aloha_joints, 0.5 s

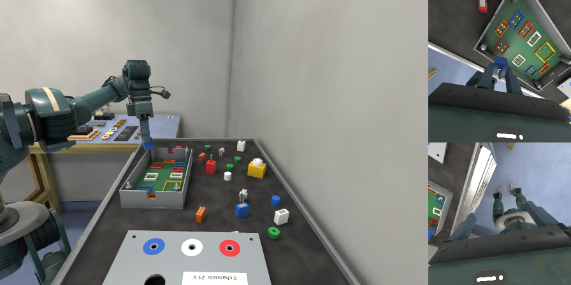R joints 127 7 -81 97 -52 97 -85, 283 51 1300, 0 0 -100, 0 -100 0, 110. L joints 81 127 -51 136 -64 101 -97, 180 428 1198, 10 -1 -100, 92 -37 10, 26. Torso joints 494. Base. Camera 799 80 1457, -63 69 -37, 73 68 3
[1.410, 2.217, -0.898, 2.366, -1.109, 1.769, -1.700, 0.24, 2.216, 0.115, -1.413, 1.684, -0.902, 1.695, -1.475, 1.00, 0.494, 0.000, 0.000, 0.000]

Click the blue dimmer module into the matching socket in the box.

[1.244, 1.643, -0.718, 2.327, -1.184, 1.805, -1.550, 0.12, 2.217, 0.116, -1.411, 1.684, -0.901, 1.695, -1.475, 1.00, 0.494, 0.000, 0.000, 0.000]
